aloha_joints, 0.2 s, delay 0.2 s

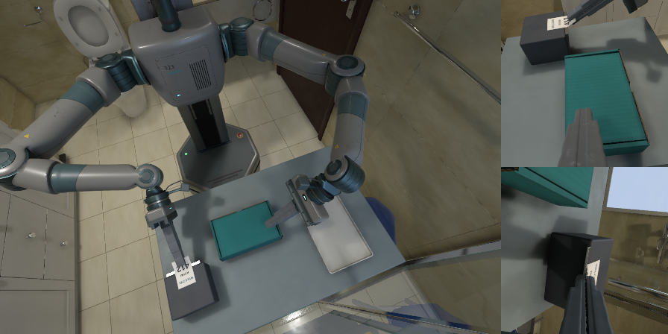R joints 100 44 -109 121 -156 70 6, 744 -206 85, 89 1 -45, 45 1 89, 0. L joints 97 31 -95 69 -46 65 -61, 743 75 106, 0 -71 -71, -100 0 0, 0. Torso joints 573. Base. Camera 903 -8 797, -46 12 -88, 35 93 -6
[1.694, 0.547, -1.656, 1.198, -0.798, 1.143, -1.071, 0.00, 1.744, 0.775, -1.898, 2.112, -2.726, 1.227, 0.100, 0.00, 0.573, 0.000, 0.000, 0.000]

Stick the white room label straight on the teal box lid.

[1.695, 0.547, -1.656, 1.198, -0.798, 1.143, -1.071, 0.00, 1.782, 0.785, -1.880, 2.133, -2.670, 1.240, 0.075, 0.00, 0.573, 0.000, 0.000, 0.000]
